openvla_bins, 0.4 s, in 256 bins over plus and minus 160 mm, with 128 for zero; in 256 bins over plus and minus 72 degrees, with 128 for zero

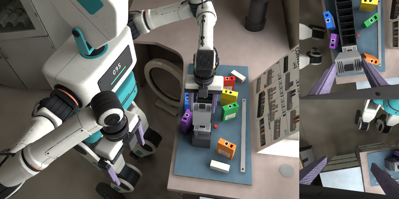R -62 177 798, 11 61 78, 48 -73 49, 128. L 204 35 1066, 12 62 78, 98 6 -19, 70. Base. Camera 1138, -11 -61 -78

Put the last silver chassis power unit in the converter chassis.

128 128 128 128 128 128 255 143 115 175 128 129 129 111 128 128 128
